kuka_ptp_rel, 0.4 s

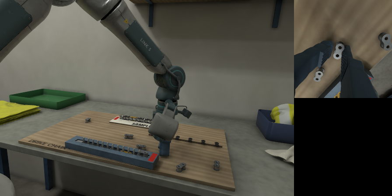R joints 54 35 96 -2 49 -150, 362 -468 28, -3 0 -100, -99 -13 3, 22. Torso joints 64. Base. Camera -247 -481 345, 97 13 -22, 14 -99 5

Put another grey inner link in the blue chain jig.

PTP_REL {A1 0.12, A2 0.29, A3 0.13, A4 0.55, A5 -0.55, A6 -0.48}
GRIP(12.1)
